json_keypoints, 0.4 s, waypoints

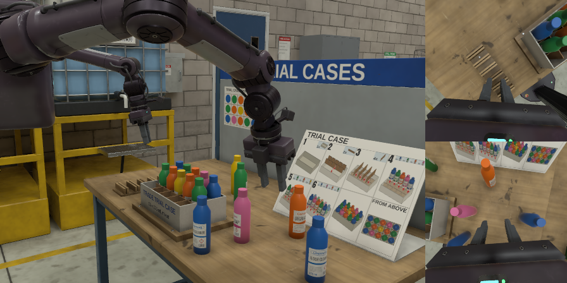R 595 -318 1020, 27 12 -95, 39 -92 -1, 38. L 487 356 1018, 17 -12 -98, -57 -82 0, 18. Base. Camera 73 -1027 1290, 44 88 -19, 89 -45 1
{"right": {"points": [562.4, -332.4, 1134.4, 583.7, -291.3, 1019.9, 606.3, -344.8, 1019.6]}, "left": {"points": [466.8, 370.3, 1135.1, 476.5, 340.7, 1017.6, 498.1, 372.0, 1017.7]}, "base": [0.0, 0.0, 0.000]}

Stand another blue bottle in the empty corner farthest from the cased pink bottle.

{"right": {"points": [610.8, -450.1, 1126.2, 613.9, -411.8, 1008.9, 648.5, -458.5, 1008.9]}, "left": {"points": [466.8, 370.1, 1135.2, 476.5, 340.4, 1017.8, 498.1, 371.7, 1017.8]}, "base": [-0.1, 0.0, 0.000]}
